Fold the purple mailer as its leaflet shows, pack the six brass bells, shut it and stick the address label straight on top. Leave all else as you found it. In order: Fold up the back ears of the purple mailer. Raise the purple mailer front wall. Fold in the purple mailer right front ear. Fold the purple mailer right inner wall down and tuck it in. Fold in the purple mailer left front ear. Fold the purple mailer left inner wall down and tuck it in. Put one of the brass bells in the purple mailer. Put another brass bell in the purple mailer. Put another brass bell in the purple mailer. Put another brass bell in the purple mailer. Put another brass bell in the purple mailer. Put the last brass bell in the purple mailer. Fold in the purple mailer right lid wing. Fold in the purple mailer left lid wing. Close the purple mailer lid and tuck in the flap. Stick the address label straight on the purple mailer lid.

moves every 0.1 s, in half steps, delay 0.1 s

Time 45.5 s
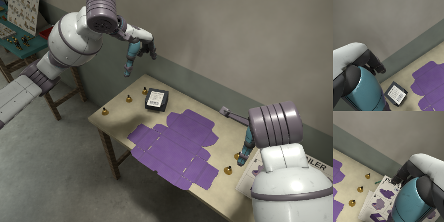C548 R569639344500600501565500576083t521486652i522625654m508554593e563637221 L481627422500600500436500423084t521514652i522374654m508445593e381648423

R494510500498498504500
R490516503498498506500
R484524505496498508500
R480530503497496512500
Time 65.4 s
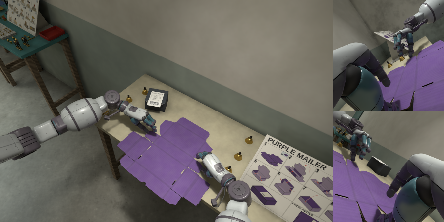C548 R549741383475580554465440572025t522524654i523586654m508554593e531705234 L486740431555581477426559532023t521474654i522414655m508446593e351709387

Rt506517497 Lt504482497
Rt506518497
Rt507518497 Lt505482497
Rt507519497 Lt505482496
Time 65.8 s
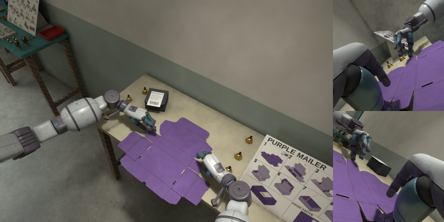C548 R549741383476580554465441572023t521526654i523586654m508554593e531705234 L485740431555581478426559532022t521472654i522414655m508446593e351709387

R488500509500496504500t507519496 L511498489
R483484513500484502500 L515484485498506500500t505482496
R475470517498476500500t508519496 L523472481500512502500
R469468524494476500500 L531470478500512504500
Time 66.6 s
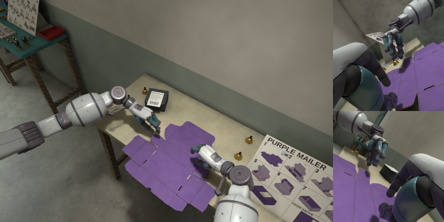C548 R541733388469585541448448568005t528545650i523586654m508554593e537698247 L493732425546586476425552541004t526454650i522414655m508446593e357703394

R457506526492480494500t495488502e505486552 L536504466504508508500t496514503
R461514528496482496500t497494501e499494548 L538516468500508504500t497512502
R463520528500486500500e490502543 L539520472500508500500
R467530526500490500500 L533530474
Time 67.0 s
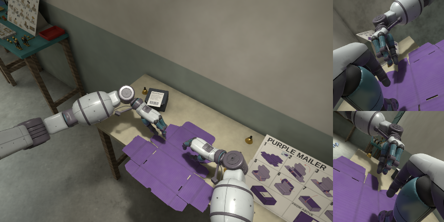C548 R533734393467588533437453562018t522531653i523586654m508554593e537696257 L500733418540588475425547547018t522468653i522414655m508446593e365703394

R469532524500494500500 L529530476500502500500
R475536517 L523538481
R481538513 L519536485
R490524507 L510524493
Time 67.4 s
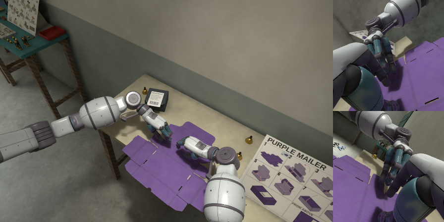C548 R527740397465588532435453559019t521530653i523586654m508554593e534698262 L505739414539588474426547548019t522470653i522414655m508446593e369705392

hold
hold
hold
hold
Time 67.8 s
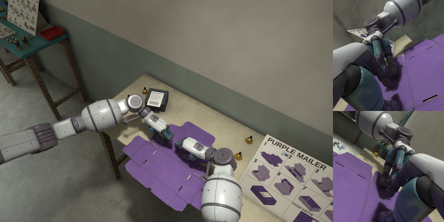C548 R526743398465588532435453559019t521530653i523586654m508554593e533699263 L507742413540588474426547548019t522470653i522414655m508446593e370706391

R513476481500512500500 L486486507500494500500
R530456462500522500500 L473470513500488500500
R551458447500526500500 L461464520500486500500
R563478443500526500500e520490417 L459472524500488500500
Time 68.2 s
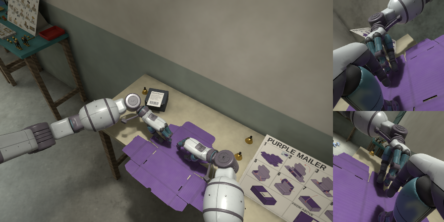C548 R529739395468588534440453565019t521530653i523586654m508554593e535699255 L504739415540588476424547545019t522470653i522414655m508446593e366706392

R573498442500526502500e516490419 L456486532500488500500
R577500446502524502500e512490425 L456496536500488500500
R575500446502524502500 L462508534500492500500
R571502446500522500500 L469520526500496500500
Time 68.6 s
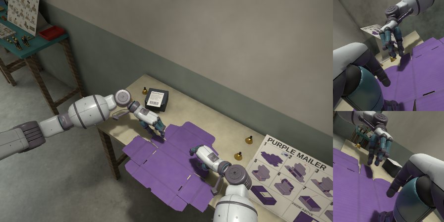C548 R544736383475588540453453575019t521530653i523586654m508554593e538697239 L495735421542589480420547538019t522470653i522414655m508446593e356704392

R562516453500516500500 L477526519
R550532463500512500500 L483526515500498500500
R529544480 L492530508
R510540493 L498528502e500504496
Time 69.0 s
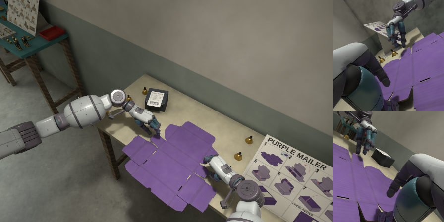C548 R557739373480588543463453580019t521530653i523586654m508554593e538696229 L490739426543588481419547536019t522470653i522414655m508446593e352705391

R494526504 L506518496e502502498
R486510509 L512508491e504502498
R483502513 L515502487e508504498
R483502513 L515498487e508502498
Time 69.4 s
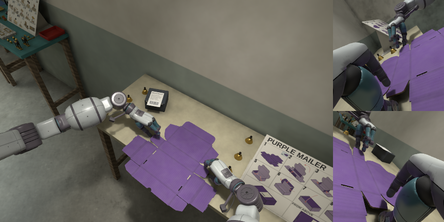C548 R557744374480588543463453580019t521531653i523586654m508554593e536699229 L491744425543588481419547536019t522470653i522414655m508446593e353706391

R483498513 L515496487e506502498
R483492513500498500500 L515490487e508500500
R481480515500490500500 L517482485500504500500e512496505
R479468517500482500500 L521468483500508498500e519490511
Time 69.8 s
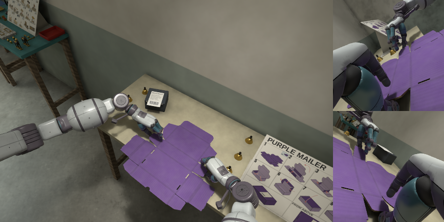C548 R553744376480588542463453580019t521530653i523586654m508554593e536699231 L494743423543589481419546536020t522470653i522414655m508446593e355707390

R475466517500476500500t501500500 L525468479500510500500
R471472520500476500500 L527470477498512500500
R467474522500476500500e510488544 L529474476498512500500t500498500
R465478524500476500500t502501500e509488548 L531478476500510500500
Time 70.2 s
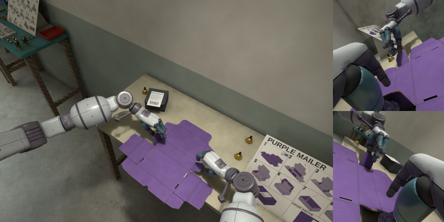C548 R548737379474588539451453573020t521529653i523586654m508554593e538697238 L499736418542588478422547541021t521471653i522414655m508446593e359705392

R467486524500476500500t502502500e505492550 L531486474500510500500
R463494526500478500500 L533494472500510500500t500497500
R465506526498484500500 L533506472500508500500
R467514526498488500500t500502500 L531514474
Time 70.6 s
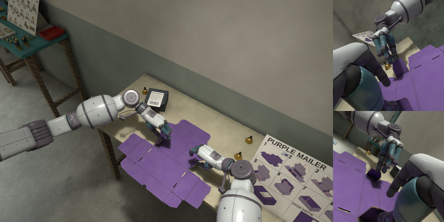C548 R541734384468588535439453564020t522530653i523586654m508554593e539695247 L505733413540588475425547547020t521470654i522414655m508446593e367704393

R473524521 L527522477500502500500t499499499
R475528519500496500500 L525528481500502500500
R479534515 L521532485
R483534513t499500500 L517534487
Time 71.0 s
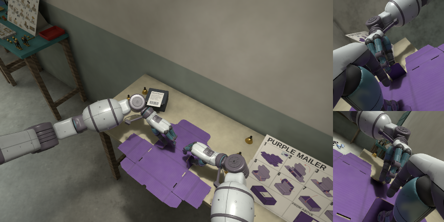C548 R534739389466588532435453560018t522531653i523586654m508554593e536698255 L512738407539588474427547549018t521468653i522414655m508446593e374706391

R490524509t499499500 L508524494t500501501
hold
hold
Lt501501500
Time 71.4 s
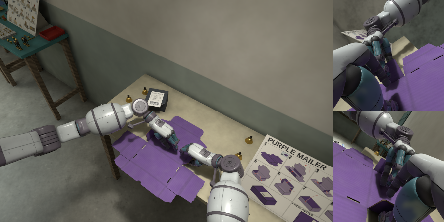C548 R532743391466588532436453560019t522531653i523586654m508554593e535699256 L513742406539588474426547549019t521469653i522414655m508446593e374707390

hold
hold
hold
R504488496500498500500 L480490495504498502500
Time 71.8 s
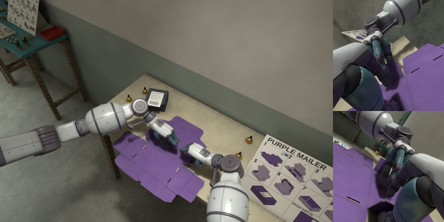C548 R532743391466588532436453561019t522530653i523586654m508554593e535699256 L513742406539588474426547549020t521470653i522414655m508446593e374707390

R510478493 L461480490510496503500
R512470491500496500500 L453484488520492507500
R510474491500494500500 L457498488526488509500
R506484496e510488499 L461504490531486510500
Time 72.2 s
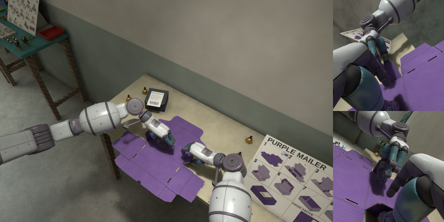C548 R534739390466588532435453559019t521530653i523586654m508554593e536698256 L507740405537591483424541550020t521470653i522414655m508446593e365706391

L462506492531486510500
L462504492531488510500e447480513
L462504492531488510500
L464504492533488510500
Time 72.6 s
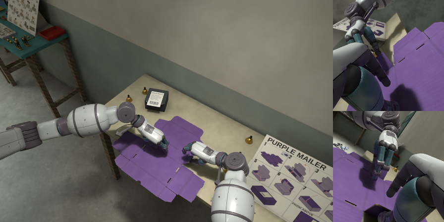C548 R535737389465588531433453558019t521530653i523586654m508554593e537696256 L498741404530595507416523549020t521470653i522414655m508446593e353703393

L463510490531486512500
L466512492531486510500
L470516492526488509500
L480526495516494507500
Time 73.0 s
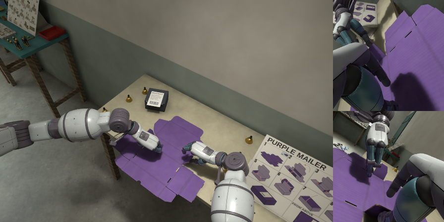C548 R534737389465588531433453558019t521530653i523586654m508554593e537696256 L490742404521593531410506544020t521470653i522414655m508446593e346703392

L492530498508498504500
R492494506 L500522500
R483490513
R477488519 Lt500499500i500499500
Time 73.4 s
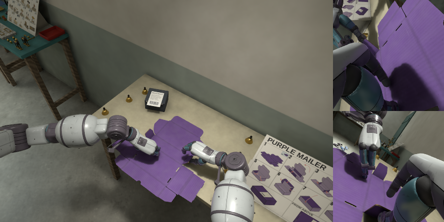C548 R534737389465588531434453558019t521530653i523586654m508554593e537696256 L488746403518590539409500542020t521471653i522415655m508446593e344704390

R477488519
R473488521500502500500
R469494526500504500500 Lt501499500i500499500
R467504528
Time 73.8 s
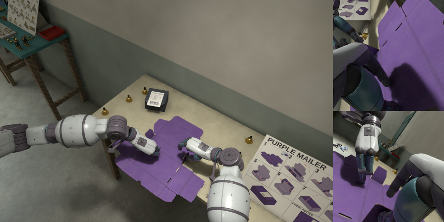C548 R529734393465588531434453559019t521530653i523586654m508554593e536696258 L488746403518590539409500541020t521470653i522415655m508446593e344704390

R467514526
R471524524502498500500 Li500498500
R475530519e489508519 Lt501498499
R479534517500498502500
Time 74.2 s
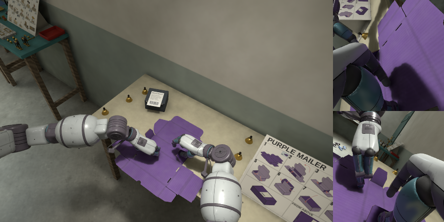C548 R522737398465588531434453559020t521530653i523586654m508554593e534699262 L488746403518590539409500541020t521470653i522415654m508446593e344704390

R485536513 L500512500
R492526508500500500500t500501500 Lt501497500i500501500
Lt501493499i501505499m500500497
R498510502 L500512500t501489498i501510498m500501496
